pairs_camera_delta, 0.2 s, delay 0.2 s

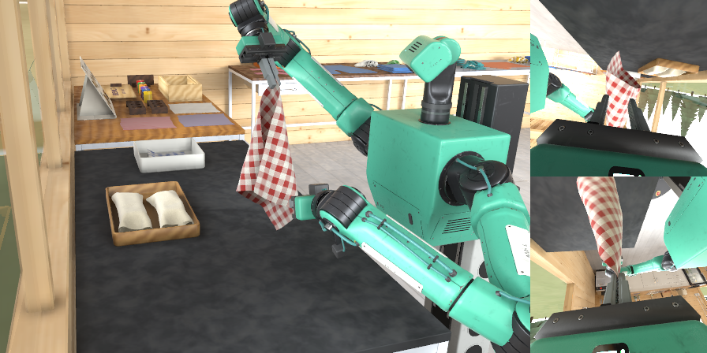R 22 -226 1291, 32 90 -29, 86 -15 49, 2. L 85 58 1210, -31 -2 95, -95 8 -31, 36. Base. Camera 649, 2 -94 -33

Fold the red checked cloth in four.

R: rotation rx=+0.0 ry=+0.1 rz=+0.0 grip=-2 | L: position x=+0 y=+0 z=+0 | base forward=+0 left=+0 turn_left=+0.0
